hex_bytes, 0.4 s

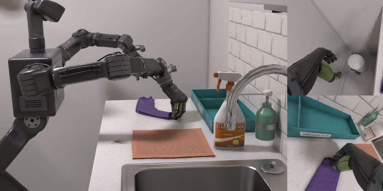R 136 511 1620, -6 99 11, 80 11 -59, 2, tips 14 35 126, 22 51 126, 4 52 127, -12 47 122, -28 50 110. L -19 436 2055, 0 100 0, -66 0 -76, 44, tips 15 -18 124, 21 -76 125, 4 -77 125, -12 -77 121, -28 -79 109. Base. Camera 1438, 0 25 97, 100 2 0

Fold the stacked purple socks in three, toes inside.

80E7CE79A81081C838FFF81289E7B87F67B77DE80E7DB7E48008008007FF7F480080080080080080080089A800800800800800800800800800800800800800800800800800800
